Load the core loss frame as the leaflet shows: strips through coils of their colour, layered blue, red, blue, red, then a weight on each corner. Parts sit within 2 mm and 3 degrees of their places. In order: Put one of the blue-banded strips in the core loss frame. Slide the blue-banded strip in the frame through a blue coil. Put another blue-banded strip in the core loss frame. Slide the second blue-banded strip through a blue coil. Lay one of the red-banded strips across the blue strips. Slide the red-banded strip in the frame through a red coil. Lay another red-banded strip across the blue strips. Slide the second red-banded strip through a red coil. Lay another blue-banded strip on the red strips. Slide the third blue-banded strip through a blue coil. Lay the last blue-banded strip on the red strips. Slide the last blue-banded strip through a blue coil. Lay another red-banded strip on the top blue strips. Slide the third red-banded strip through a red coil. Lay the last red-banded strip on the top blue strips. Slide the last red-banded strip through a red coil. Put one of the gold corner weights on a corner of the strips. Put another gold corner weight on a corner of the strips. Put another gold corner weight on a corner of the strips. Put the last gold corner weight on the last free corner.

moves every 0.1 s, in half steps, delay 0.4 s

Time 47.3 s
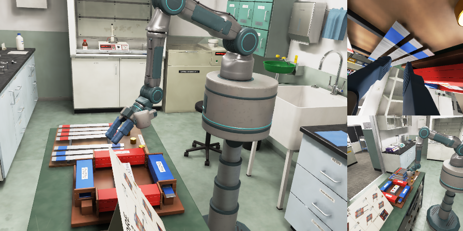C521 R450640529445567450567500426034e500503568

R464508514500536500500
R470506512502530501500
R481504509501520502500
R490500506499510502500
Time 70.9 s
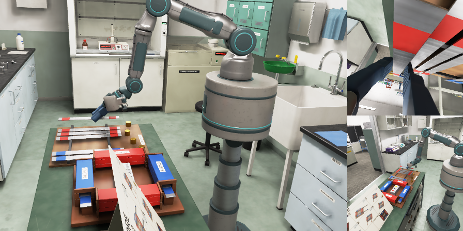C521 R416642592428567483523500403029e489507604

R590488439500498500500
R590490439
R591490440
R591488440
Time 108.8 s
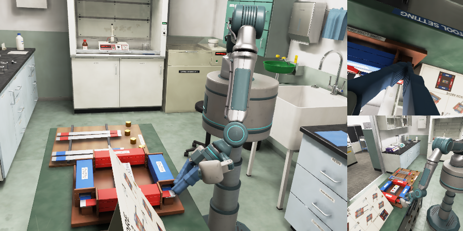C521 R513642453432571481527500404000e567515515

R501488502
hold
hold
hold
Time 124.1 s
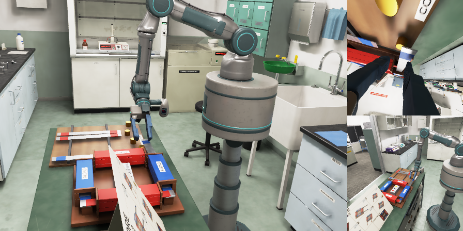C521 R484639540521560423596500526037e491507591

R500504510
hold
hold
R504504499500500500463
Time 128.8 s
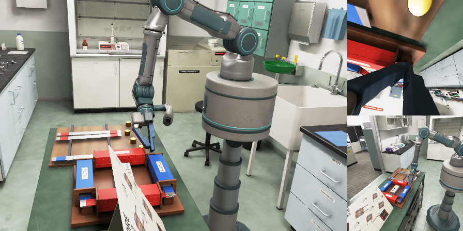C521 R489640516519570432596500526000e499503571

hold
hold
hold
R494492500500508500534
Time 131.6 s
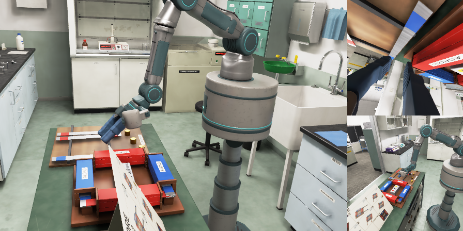C521 R444632514435567464549500413034e511498555

R496528501499506502500
R499508502
hold
hold
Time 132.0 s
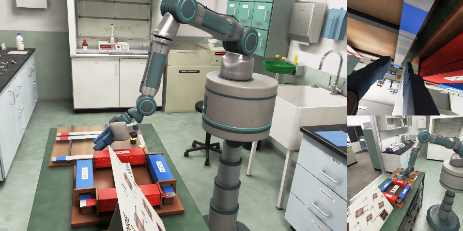C521 R437641513429567479528500404034e510509549

R500504502500502500500
R497510503500504500500
R499514504500504500500
R501512504
R501510504
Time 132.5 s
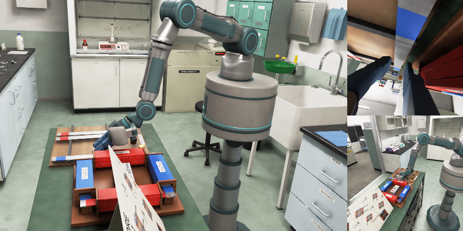C521 R436646513428567481525500403034e510513548

R501510504
R501510502
R503510503
hold
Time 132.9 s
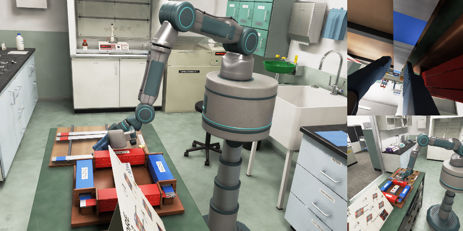C521 R436648514428567483523500403034e509516547

R503500503
hold
hold
R501500502500500498466
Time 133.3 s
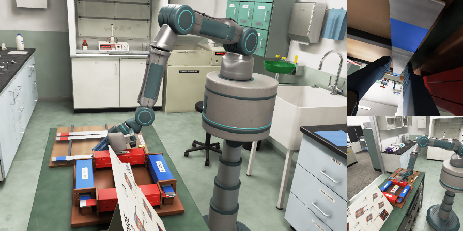C521 R435651514428567483523500403034e509519547

hold
R502500502500500500500
hold
hold
hold
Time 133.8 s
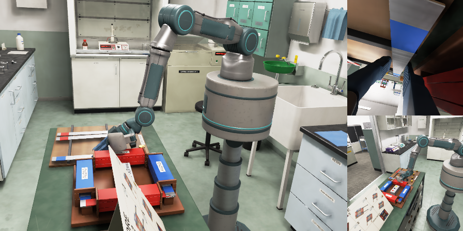C521 R435651514428567483523500403034e509519547

R503496503
R503486503
R502472502
R502454500
R503454503
R503464503
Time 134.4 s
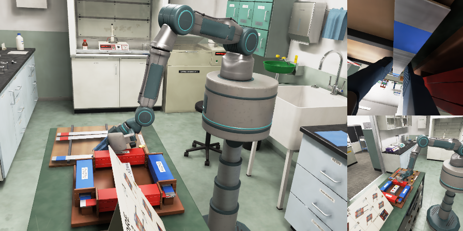C521 R435651514428567483523500403029e509519547

R502480502
R502490500
R502494500
hold
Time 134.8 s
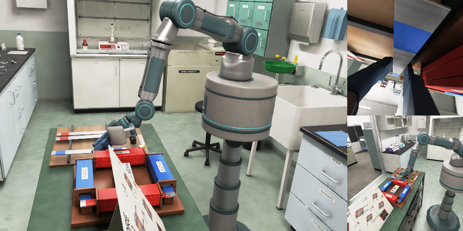C521 R436645514428567483523500403029e510512548

hold
R499494506500492502500
R496490509500482502500
R493486513500472500500
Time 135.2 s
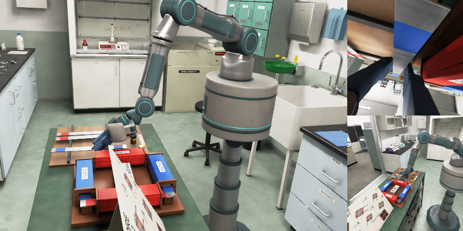C521 R436642514428567483523500403029e510511548

R491484514500466500500
R492486516500462500500
R492486516500462500500
R493484517500462500500
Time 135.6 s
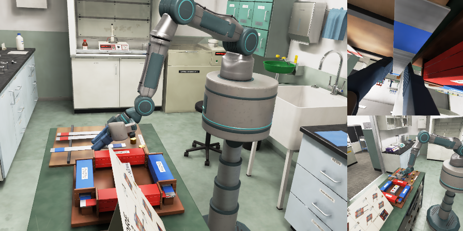C521 R435642515429567479529500404029e509510550

R493484517498462499500
R492484517498462499500
R491484516499462502500
R493484516499460501500
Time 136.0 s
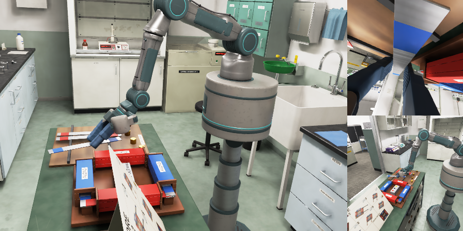C521 R432639518439567459556501417029e503507561

R495486518500460500500
R494484519500462500500
R493484519500462500500
R494484517498462501500
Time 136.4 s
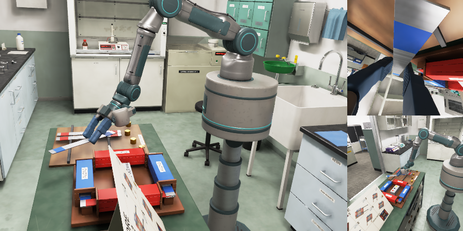C521 R430637521451567445575500434029e497506572

R493484519498462501500
R494488519500462500500
R496492520500462500500
R494496520500462500500
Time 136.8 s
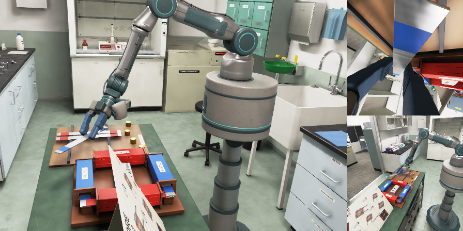C521 R429634524471567432592500461029e493507581

R495498521498462500500
R494500521498464500500
R494508520500464502500
R495522518500466502500
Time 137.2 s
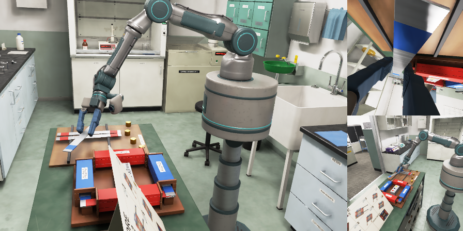C521 R427633528489567427599500486029e489512588

R498532514500472500500
R503532496498484500500
R508522481
R512510474
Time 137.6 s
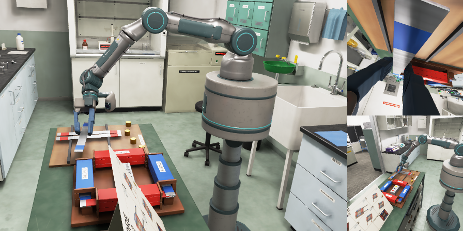C521 R425635532513567427598500517029e486523592

R509500480
R506496491
R502496499
hold
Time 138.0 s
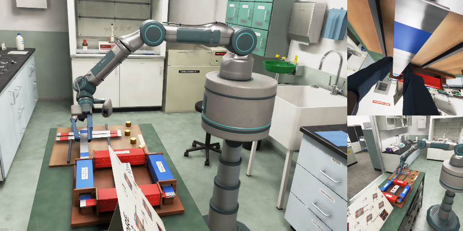C521 R426642530521567429596500527029e484537591

hold
R505498497
R506498491
R507498489
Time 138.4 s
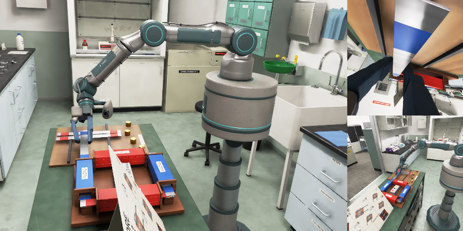C521 R426642528520567429596500527029e485537590

R506496491
R505496495
hold
hold
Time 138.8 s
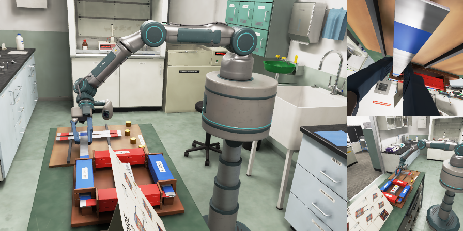C521 R426642527520567429596500527029e485537589

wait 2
R504494499502500501500
R505494495
R506494493
R505496495
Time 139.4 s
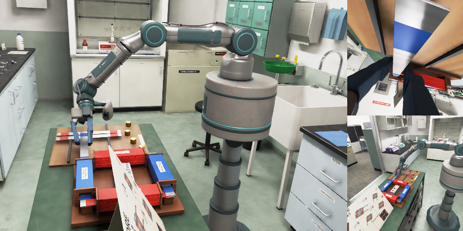C521 R427642526520567429596500527029e485537588

R505496497
R505496497
hold
R502494500
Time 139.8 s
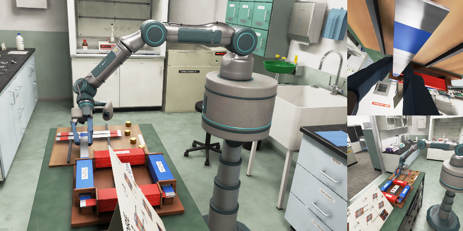C521 R427642524520568429596500527029e485536587

hold
hold
R508496485
R512496468
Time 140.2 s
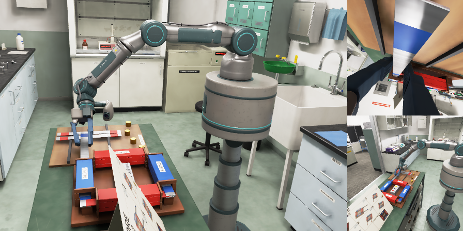C521 R428642523520568429596500527029e486536587

R518496453498500501500
R519496449
R517496451
R514498456496500499500
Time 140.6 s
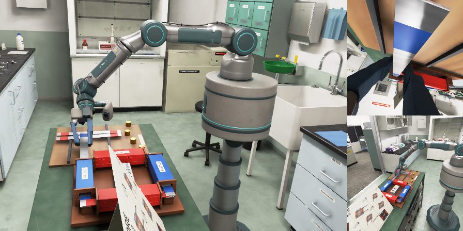C521 R427642523520568429596500527029e486536586

R514498462494500498500
R512500472492502498500
R506498483
R506500493494500499500
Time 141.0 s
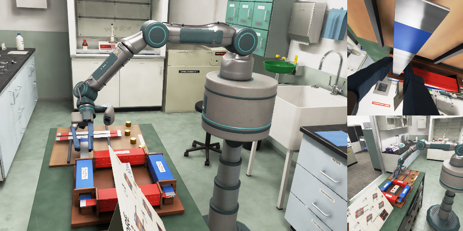C521 R431642512520567429596500527029e488537580

hold
R503498503
hold
hold
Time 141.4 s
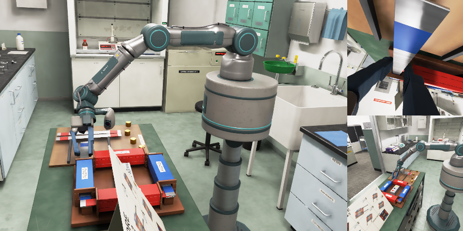C521 R433643505521564426596500527029e488540577

R503498503500500500510
R503498503500500500508
hold
hold
R503492507
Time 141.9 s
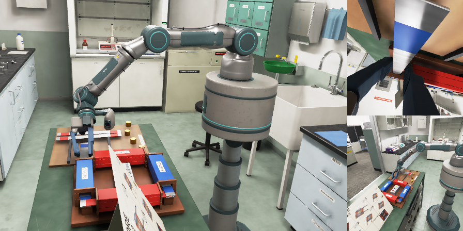C521 R433643504521563425596500527029e488541577

R503484515
R499476531
R493470546
R480474557498500500500
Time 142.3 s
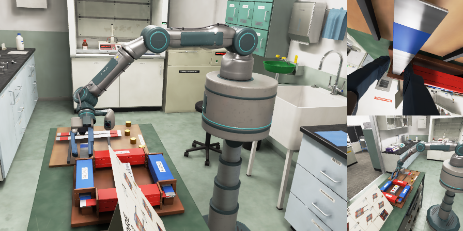C521 R433644505521563425596500527037e488541577

R470488563496500499500
R465500567496500499500
R462504569496500499500
R468504564494500501500
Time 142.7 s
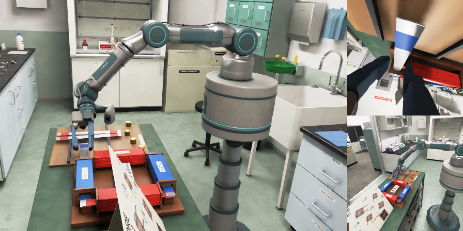C521 R431639512521563425596500526037e487536580

R476508556
R486510544496502499500
R494508527
R498504514498500499500
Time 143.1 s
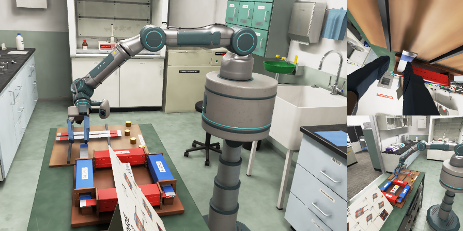C521 R423639526521560423596500527037e485542590

R501498506
R503498503
hold
hold
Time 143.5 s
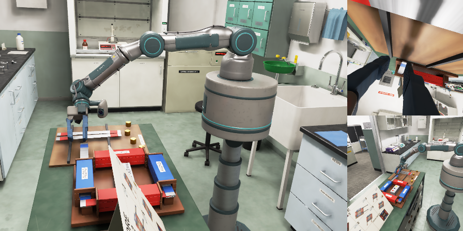C521 R420642534521558421597500526037e484549596

hold
R504504499500500500463
R507510496
R509506488
R511498480502500502500
R513494472505500503500
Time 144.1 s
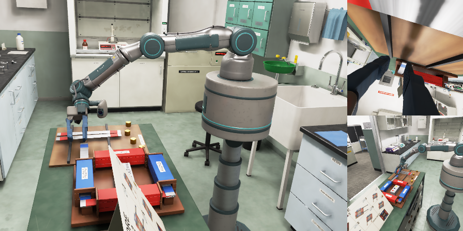C521 R419642534521558421597500526037e484551596

R516492465508500502500
R516492459508500502500
R515490459508500502500
R514490462512500503500
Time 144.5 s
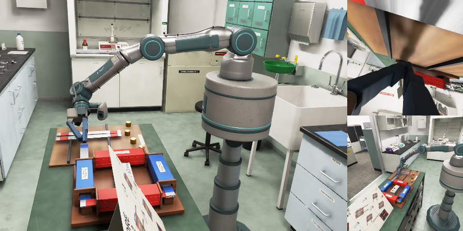C521 R420644531521558422596500526000e484552595

R514492464517500505500
R513494464527500509500
R515496465532500510500
R516496465535500509500
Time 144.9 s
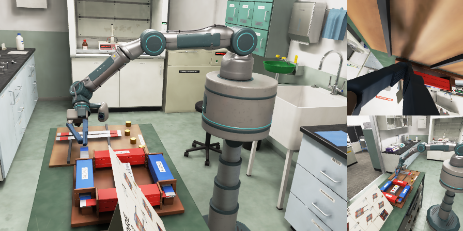C521 R422643524520562425596500526000e485546588

R513498466533500509500
R510500472523500506500
R508502477512500503500
R509504482
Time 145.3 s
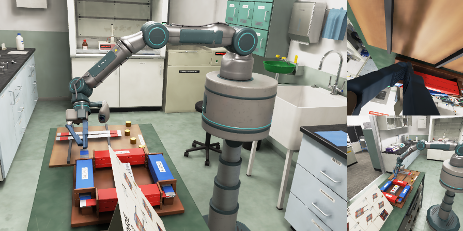C521 R425642515517576437596501526000e488536579

R512504480
R512502478
R510502478
R510500480492500498500
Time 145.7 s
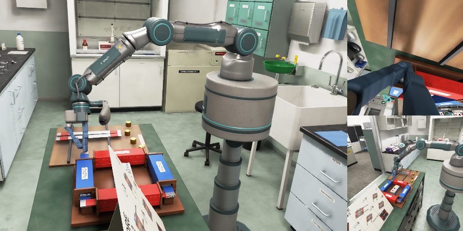C521 R426642509513586451597500526000e491533571

R511498484485500496500
R509496488475500493500
R507496489471500492500
R504494493475500493500
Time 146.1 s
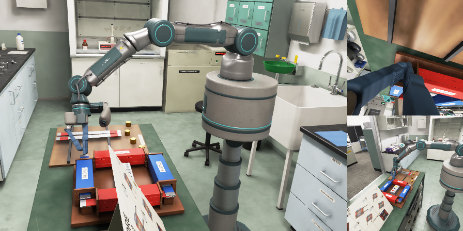C521 R428642504513587452597500526000e492534568

R504494493483500495500
R507496489488500499500
R508498492492500498500
R507498496496500499500
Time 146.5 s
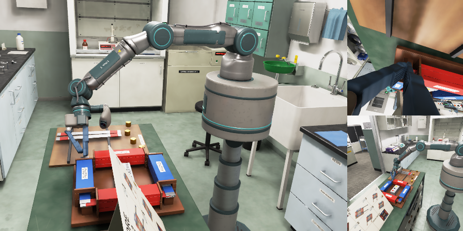C521 R429642500516578439597500526000e491538571

hold
hold
R498486514498500499534
R497472528496502499500
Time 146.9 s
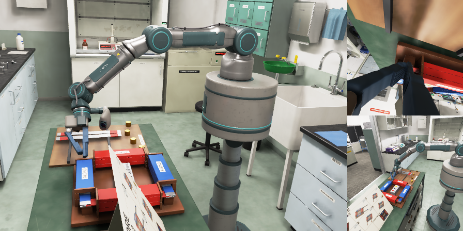C521 R429642498518572433596501526000e490541572

R493458542492510500500
R493456550492518500500
R495470552494526500500
R494490554498534502500
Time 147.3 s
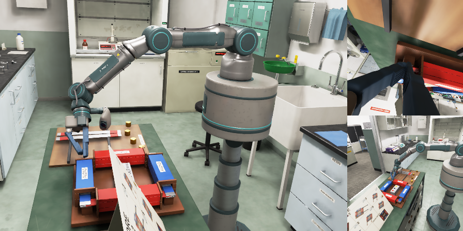C521 R429641498519571432596500526000e490541572

R496504556500536500500
R495506558500536500500
R495508556500536502500
R495508558500538502500
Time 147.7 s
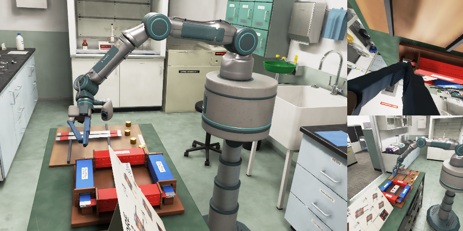C521 R427634508509567426599501514002e489527579

R496508558502538502500
R495506557502536502500
R496508558500536502500
R495508559500538502500
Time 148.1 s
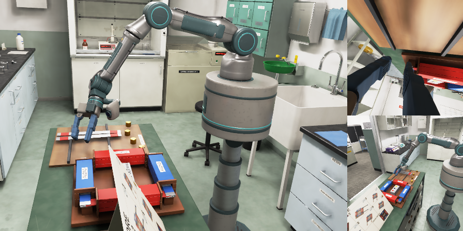C521 R426636520489566426599502487034e489517584

R495508560501538502500
R494506560503536501500
R496506561503536501500
R497506560501538502500
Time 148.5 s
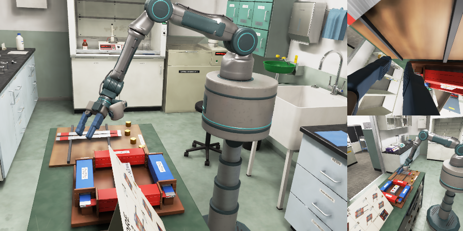C521 R424638532468567433592503460034e490511587

R497508559501538502500
R496508560501538502500
R496508561501538502500
R495508562501538502500
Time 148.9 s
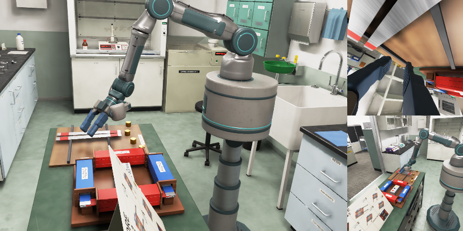C521 R423640545451567444577504437034e491509589

R496508562503538500500
R497508560501538501500
R498506553502534501500
R500504544502528501500
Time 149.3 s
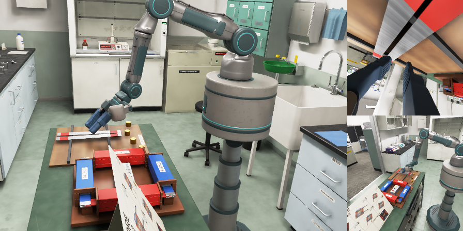C521 R422642557437567460557505418034e491508589

R499502531502518501500
R500500519502512501500
hold
hold
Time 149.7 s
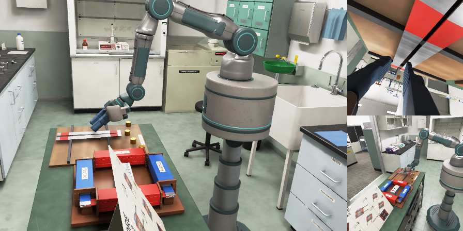C521 R421644569429567477536506407034e490509589

hold
R501504503
R501510503
R501510503
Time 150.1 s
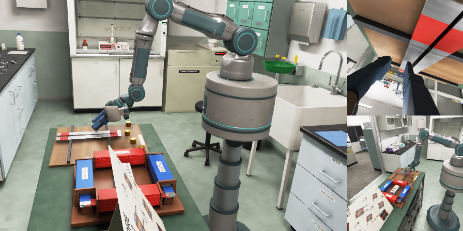C521 R420645574427567487524507403034e490510588

R501506503
R502504501
R502504504
R501506507
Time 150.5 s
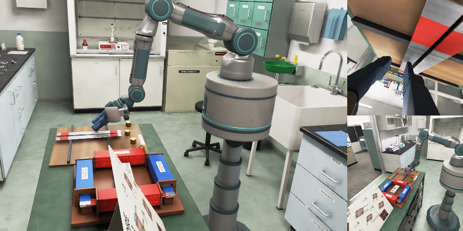C521 R420647574427567487524507403034e490511588

R499506513
R499506518
R500504516
R502496508501498498500
